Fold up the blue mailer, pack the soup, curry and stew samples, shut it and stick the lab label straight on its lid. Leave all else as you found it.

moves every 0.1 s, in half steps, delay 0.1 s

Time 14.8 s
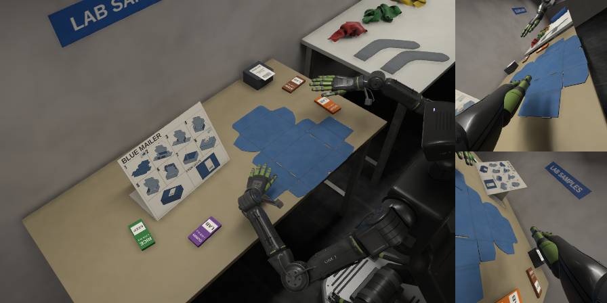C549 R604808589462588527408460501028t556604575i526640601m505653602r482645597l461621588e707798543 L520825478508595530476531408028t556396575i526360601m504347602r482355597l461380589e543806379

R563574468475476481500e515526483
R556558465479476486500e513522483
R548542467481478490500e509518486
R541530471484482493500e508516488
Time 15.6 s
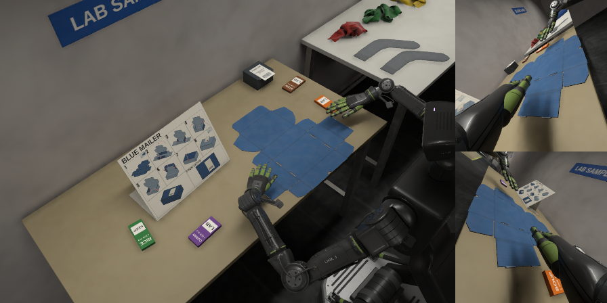C549 R623827576470595495407469482028t556604575i526640601m505653602r482645597l461621588e713805537 L520825478508595530476531408028t556396575i526360601m504347602r482355597l461380589e543806379

hold
hold
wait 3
R501496496
hold
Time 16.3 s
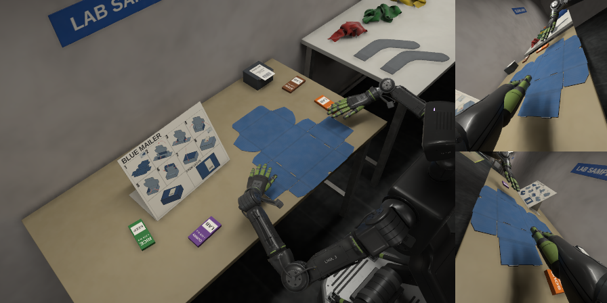C549 R624827576470595494407469482028t556604575i526640601m505653602r482645597l461621588e713805537 L520825478508595530476531408028t556396575i526360601m504347602r482355597l461380589e543806379

R502496498
hold
hold
R500512498498500502500 L500512498
R500530498 L500530498502500500500
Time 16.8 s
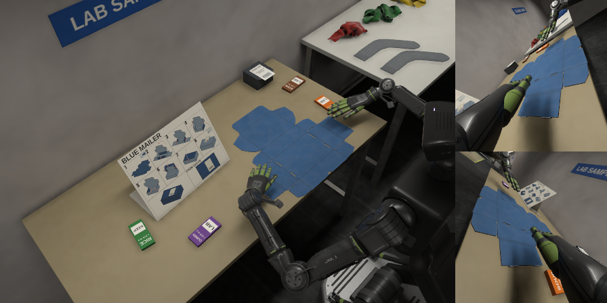C549 R623828575469595494407469482028t556604575i526640601m505653602r482645597l461621588e713806536 L520826478508595530476531408028t556396575i526360601m504347602r482355597l461380589e543806379

R499550496498500502500 L500552500504500499500
R499560496501500504500 L498562500506500499500
R499558496501500504500 L498560498
R502546498 L498548498502500500500
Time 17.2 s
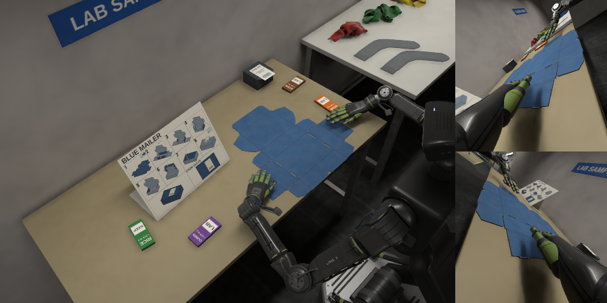C549 R623840575467594494408466482028t556604575i526640601m505653602r482645597l461621588e712811533 L519839478509594533476534409028t556396575i526360601m504347602r482355597l461380589e547812380

R502530498 L500530498
R500516498 L502516498
R502506498 L502506498
Ri500503496 Li501497496
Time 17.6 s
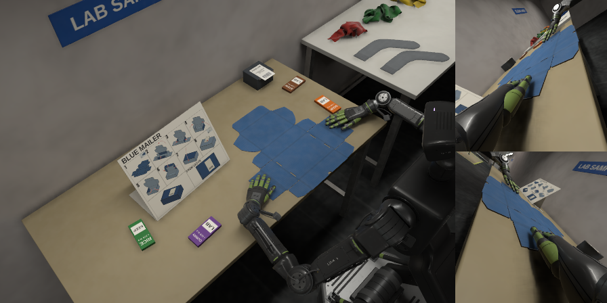C549 R623845575467594494408466482029t556604575i526641600m505653602r482645597l461621588e712813532 L519843478509594533476535409029t556396575i526358600m504347602r482355597l461380589e548813380

R502500500500500500500
R500500500i501503496 Li501498496
Ri501503496 Li501498496
Ri501502495 Li501498496
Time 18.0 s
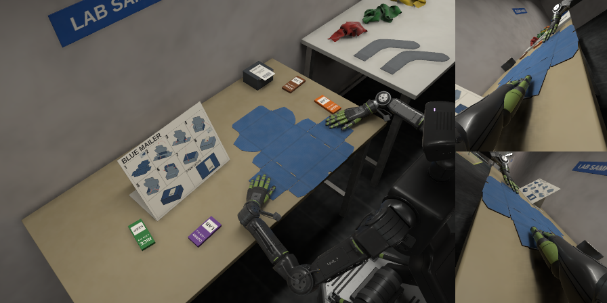C549 R623845575466594493408466482029t556604575i527642599m505653602r482645597l461621588e711813532 L519844478509594533476535409029t556396575i526358599m505347602r482355597l461380589e548814380

R502502498 L502502500i501498495
R502504498i500501498 L502504500
R500504498i500500501 L500504500i500499497
R500506500i499499503r500500499 L500504500i500500501l499497497
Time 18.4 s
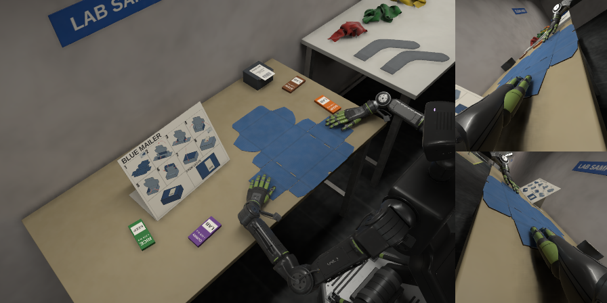C549 R623846575466594494408466482031t556604575i527644595m504654601r482645597l461621588e711813532 L519844478509594534476535409031t556396575i527356594m505346601r483355597l461380589e548814380

Ri500499501r500500499 L502504500i499502504l499497496
Rm500498502r500499501 Li500501502
Rl499502496 Li500501501m500502503l499497496
Ri499499501m500498503 Lr500501501l499498497
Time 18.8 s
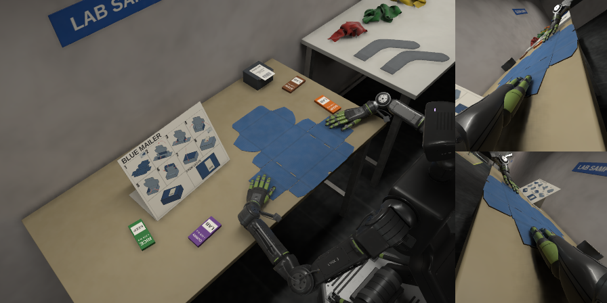C549 R623846575466594494408465482031t556604575i527644596m505654600r482645597l461621588e711813531 L519844478509594534476535410031t556396575i527356596m505345600r483355597l461379587e549814380

R502504498i499499502l499503496
Rm500497504l500499500 L502504498i500501502m499503503r500501502
R502506498m500498503 L502506498
R500508498i500498502m500497504l500502497 L500508500l500498497
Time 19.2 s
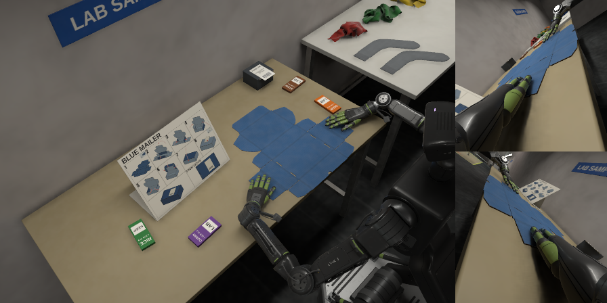C549 R623846575465593494408465482031t556604575i527644596m504655601r482645597l461620589e711814531 L519845478509593534476536410031t556396575i527356596m504345600r482354597l460379588e549814380

Rr500499502 Lm500504504r499500500
R502508500m500494506l500503495 Li499502502r499501501
Ri500498502r500499501
Ri500498503m500495505r501496504l499502495 Lm500504505r500501500l500498496
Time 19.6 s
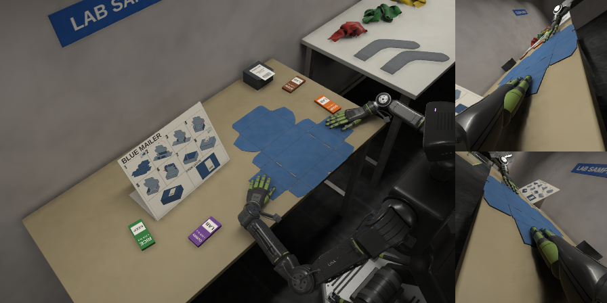C549 R623846575464593494408464482031t556604575i527644596m504654601r482646597l461622587e711814531 L519845478509593535476536410031t556396575i527356596m504345600r482354596l461379587e549814380

Rm499496503r500498501l500499500 Lr500501501
R503508497m499496503r500499500l500500499 L502506498m500505505r500502502l499498496
R508510488i500499501m499497503 L506508490m500505506r500503503l499498495
R515510476m500496504r500500499 L512508479i500503503m500505506l499498496
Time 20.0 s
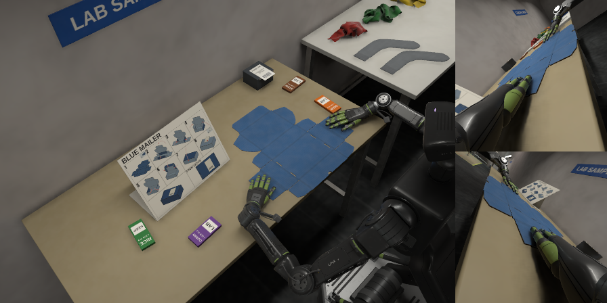C549 R623846574464593494409464482030t556604575i526644597m503654601r482645598l460622585e712814531 L519845478509593535476536410031t556396575i526355596m504345600r482354596l460378587e549814380

R526510462499502494500i500499501m501496504r501499499 L521508465496502501500i500503503l500500499
R532510450 L525510456496504501500m500506507r501503504
R535508445i501498502m501495507r502497502 L528510451m501507507l500501500
R535508445i501497503r501498501 L528510451494502499500i501503504r501503504l500498498
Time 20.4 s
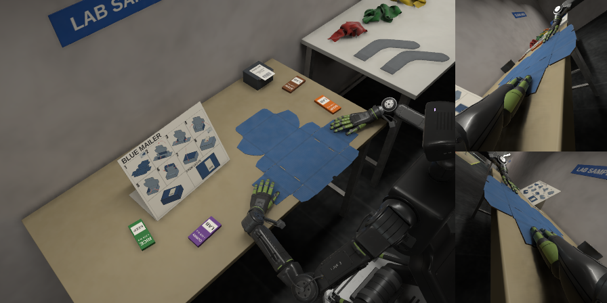C549 R629846565464593494408464484031t556604575i526645595m503655599r482645596l460623585e722814525 L524845470509593536475537410031t556396575i526356596m503346601r482355597l460379588e552813370

R534510448501500496500r501498501 L528510451494504499500i501503504m501507507l500498497
R532510450i501496504m502495506r501497503 L527510453l500498497
R528510457499500494500r501498502 L523510462m501507508l500498497
R520510469i501496505r500498503 L516512472r501503503l500499498
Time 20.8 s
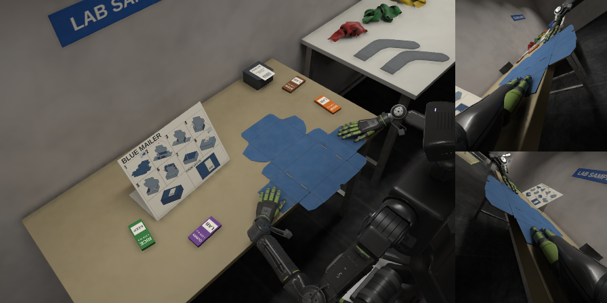C549 R635847555464593495408463485031t556604575i526644595m503655600r483645595l460623585e733812519 L529845461509593536474537411030t556396575i526356596m504346601r482355597l461379588e556811361

R511510483m502494507 Lm502507508l499498497
L503510493
Ri501495505m503494507r500497504 Li501504504m502508508l499498496
Rm503493508 Lr501503504l499498496
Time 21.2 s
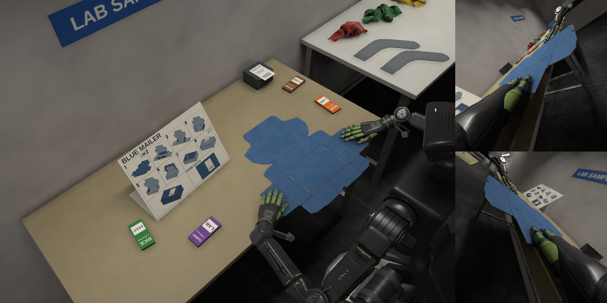C549 R636846553463593494408463485031t556604575i526644596m503655600r482645596l460623585e734812517 L530845460510593536474537411030t556396575i526356597m504346601r482355597l460379587e556810359

R503508497i501495505m503492508r501496505 L503508495m502508508l499498495
R500492500501498496500i501495506r500497504 L505494497494502501500l500498497
R495478507500498498500i501495506m503493507r500497504 L514476497496504501500m502508508r501502503
R482472529500496500500r500497503 L542468495496506501500m501507507r501502502
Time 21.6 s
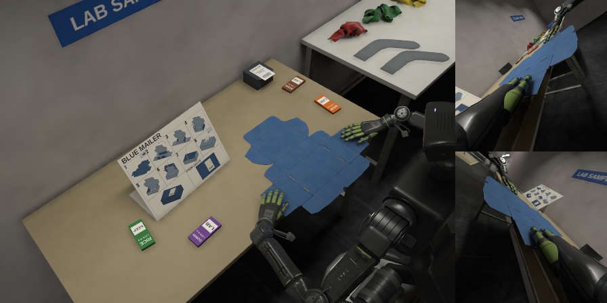C549 R636845553463593494408463485027t556604575i527641600m505651604r483643599l460623585e734811518 L531844459510593535474537411027t556396575i527359599m505349604r483357600l460377584e556810359

R466474552500494502500i500502498m500499501r500502498 L572468491495510503500i500498498m500502502r500499498l500501501
R457484567498492502500i499504496m498504496 L591476486491512504500i500497497m499495495r499498497
R452494572498492502500i499504496m498505495 L601484484490514502500m499493493
R449498575500492502500 L605488484490516502500
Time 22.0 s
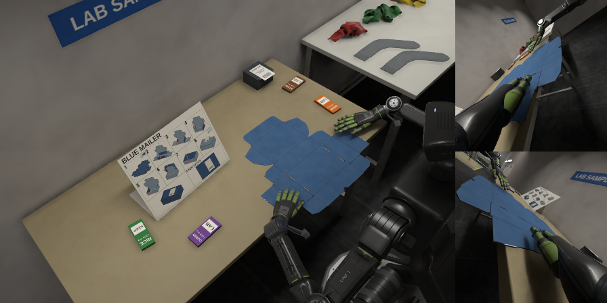C549 R628841565462592491410461481028t556604575i527642598m505650605r483644598l460623585e724812526 L547838456510595530466531411027t556396575i527357598m505351606r483356598l460378585e557804353

R448500573500492502500r500501499 L603490484490516502500
R447502569500492502500i500500499m500501499 L599496487490516502500
R447508558500494502500 L588504491490516502500
R455512538500496502500 L561518499495512503500
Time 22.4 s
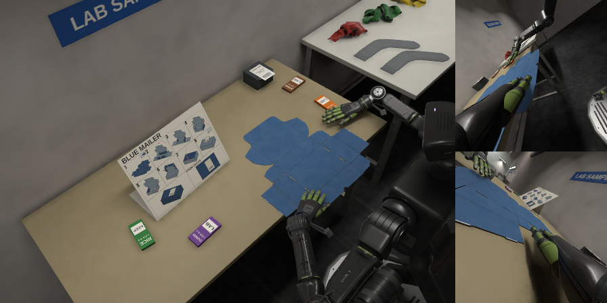C549 R615842582461591488412459475030t556604575i527643597m505653602r483645597l460623585e696810538 L572837453511597520454522414029t556396575i527357597m505347602r482356598l460378585e556800349

R467514517502496500500 L536530505498508500500
R478508503 L517530502498504500500
R479502490502498500500 L506526499
R462498474500496502500 L502518498
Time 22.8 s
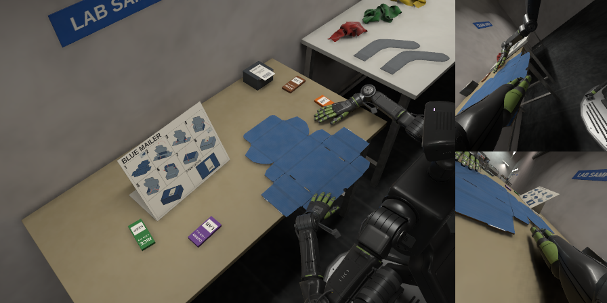C549 R609845584462592487413460472030t556604575i527643596m505653602r483645597l460623585e688809539 L576844454510598518450521416030t556396575i527357597m504346601r482354597l460378585e558804351

R436498459500492502500 L500510498
R420498450500492500500
R414498443500492500500 Lr501502502
R414500441500490502500
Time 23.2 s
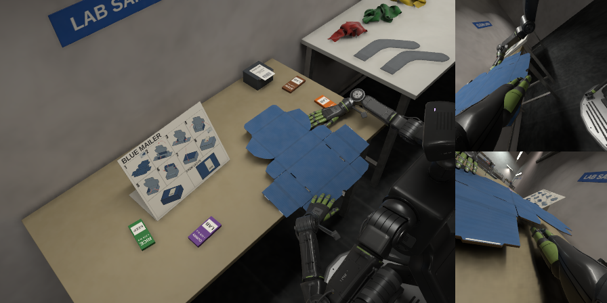C549 R592845574462591485415459467030t556604575i527643596m505653602r483645597l460623585e679811537 L576845454510598518450521416030t556396575i527357597m505347602r482354596l460378585e559805351

R415500439499490504500 L502500500r501502503
R424500441499492504500e452502486 L502496500r500502503
R434500449499494504500e459498488 L502490500500500498500r500503504
R460500468e472500492 L502478502502500498500r500502503
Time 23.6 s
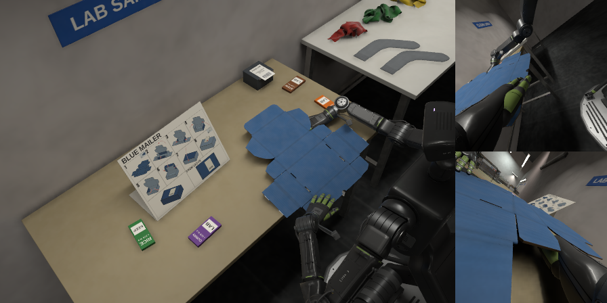C549 R574846561461590482418457462030t556604575i527643596m505653602r483645597l460623585e667811534 L576844454511598518451522416030t556396575i527357597m505347602r483355598l460378585e558805351

R484498485500498502500e487502495 L502466508503498497500
R497498497 L503462534505488495500r500500499
L503466563505480493500r499498497
L502472584503474493500r500498498
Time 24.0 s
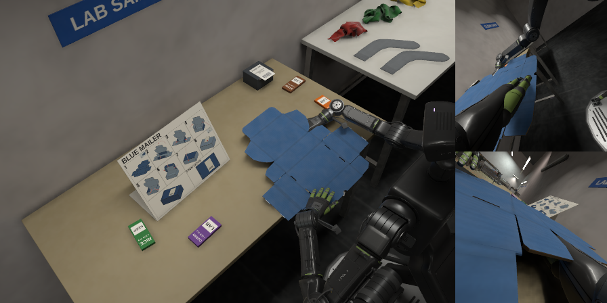C549 R572846559461590481419456461030t556604575i527643596m505653602r483645597l460623585e666811533 L576838459513597522456525414030t556396575i527357597m505347602r483357600l460378585e557806353

L500476596503470493500
L501490600503470493500r500498497
L500506594503474495500r500498497
L498522574502482498500r500500499
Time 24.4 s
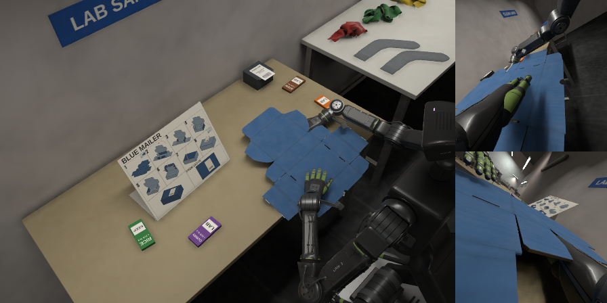C549 R572846559460590481419456461030t556604575i527643596m505653602r483645597l460623585e666812533 L576835483513596526480528406030t556396575i527357597m505347602r483354597l460378585e559823378

L496536550502488500500r500501501
L497544523
L501546504
L502542498m499501502l500501501
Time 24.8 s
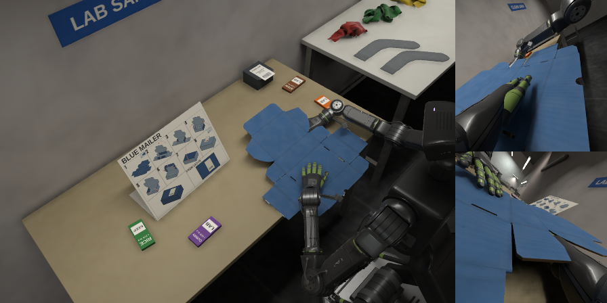C549 R572846559461590481419456461030t556604575i527643596m505653602r483645597l460623585e666812533 L575842490512595530485532406031t556396575i527357597m505344599r483352594l460377584e563828382

L501538496r499504505l500501501
L503530495i499501501m499504505l500501502
Lm499506507r499505506l500501502
Li499503503m499506507r499506507
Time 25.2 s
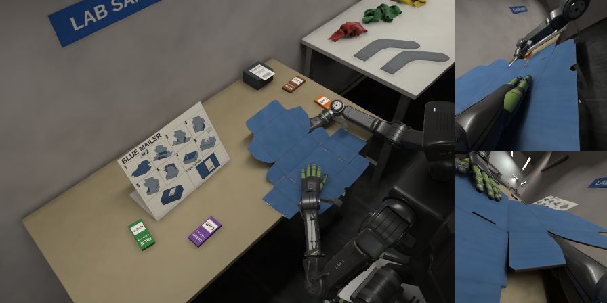C549 R572846559460590481419456461030t556604575i527643596m505653602r483645597l460623585e665812533 L575845491512594533485534407033t556396575i527354594m505343597r482352593l460375583e564828380

Li500503504m499507508r499506508l501502503
R502494500 Li500503504r499507508
L503522493m499507508r500508509l501503503
L503526493i500504504m499508509r500508509l501504504
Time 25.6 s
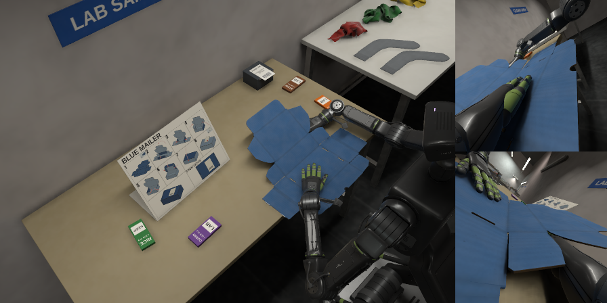C549 R572846559460590481419456461030t556604575i527643596m505653602r483645597l460623585e666812533 L575845491511594533485535407032t556396575i527355595m504344598r482352594l460376584e565828380

L503528493i500504504l501503503
Rt499501499 Li500504505m499509509r500508509
Lm500509510r500509509
Li500504505
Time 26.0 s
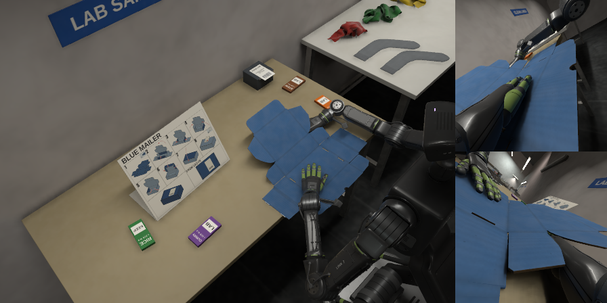C549 R572846559460590481419456461029t555604574i527643596m505653602r483645597l460623585e666812533 L575845491511593535485536408031t556396575i527355596m504344599r482353595l460377584e565828380

Lr500510510
Lm500509510r500509510
R500494500 Lm500510511
R489490498498498502500 L504530491m500511511r500509510l501503503
R476484493495496507500t500499501 Li500504504m500511512r500511511
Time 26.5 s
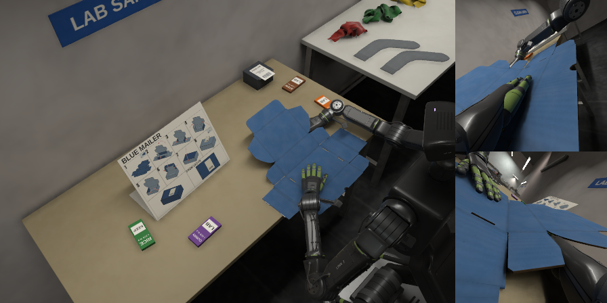C549 R571845559459589481420455461029t555605574i527643596m505653602r483645597l460623585e664811533 L575845491511593535485537408031t556396575i527356596m504345600r482353595l460377585e565829380

R472472484495494507500t501499501
R476464473497492505500 L502532489i500504505m500512512r500511511l501503504
R487458460500486502500t501500500 Lr500511511l501502503
R499460449503482497500 L504532489m499512512r500511512l501503504
